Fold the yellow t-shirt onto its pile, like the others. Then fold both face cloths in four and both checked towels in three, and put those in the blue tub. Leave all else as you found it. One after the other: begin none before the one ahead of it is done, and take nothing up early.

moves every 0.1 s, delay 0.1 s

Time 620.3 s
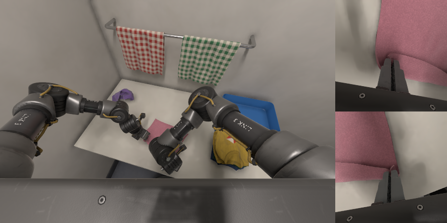C556 R505684290500597525583514445003e537589317 L469684324523597509582486445004e400583316 E500556

hold
hold
hold
R500500499500500500517 L500500499500500500516
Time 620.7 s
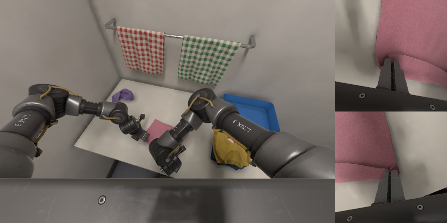C556 R505685290500597525583514445003e537590316 L469685324523597509582486445004e400583316 E500556

R499500499 L499500498
R499500498 L498500497
R499499498 L498500497e499498500
R499499498 L498500497e498498500
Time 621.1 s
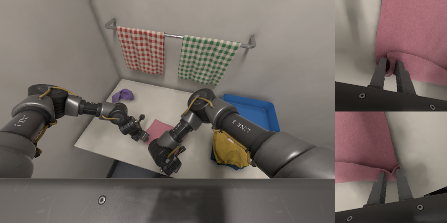C556 R505685289500597525583514445020e536590316 L468685323523597509582486445020e399583315 E500556

R499500498 L499500498e499499500
hold
hold
hold
R499500499 L498500496
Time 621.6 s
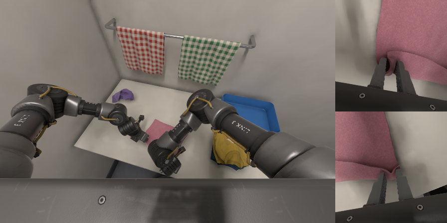C556 R504685289500597525583514445020e536590316 L468685322523597509582486445020e399583315 E500556

R497501497 L495500492
R496501494 L491500488
R495500492 L489500484
R494499490499500501500 L487499480
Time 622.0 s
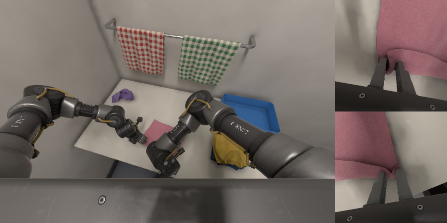C556 R503685287500597525583514445020e533591314 L464685317523597509582486445020e395584313 E500556

R493499490497500502500 L486498478
R494497491496499502500 L487496481
R497493494495499503503 L489493487500500500503
R501484497495499503500 L491485495
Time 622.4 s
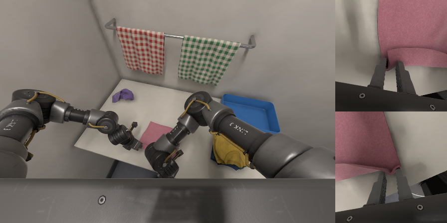C556 R500684283496598519583514445023e535591315 L459683310523597510582486445023e389583309 E500556

R506477498496499502500 L494478501
R508475499497500502500 L496475504500500501500
R509477500497500501500e506481511 L498477504499500502500e503479510
R509479502e503475511 L500479505498500503500e509479515
